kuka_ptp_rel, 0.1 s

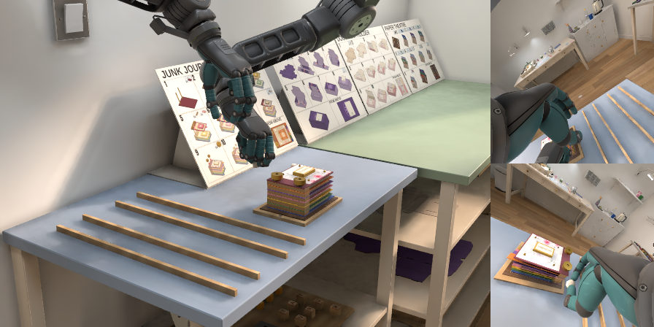R joints 41 14 -94 89 78 -82 -103, 203 21 94, 0 0 -100, -100 2 0, 3, tips 18 33 107, 19 58 108, 6 44 65, -10 42 57. L joints 77 47 -120 133 94 -61 -86, 158 130 233, 0 0 -100, 96 27 0, 33, tips 15 -23 124, 24 -71 125, 6 -71 125, -10 -40 66. Torso joints 648. Base. Camera -704 787 496, 74 -60 -32, -63 -78 0

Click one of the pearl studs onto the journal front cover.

R: PTP_REL {A1 0.51, A2 1.16, A3 -1.18, A4 2.47, A5 -0.43, A6 -1.47, A7 -1.58}
R: GRIP(0.0)
L: GRIP(33.0)
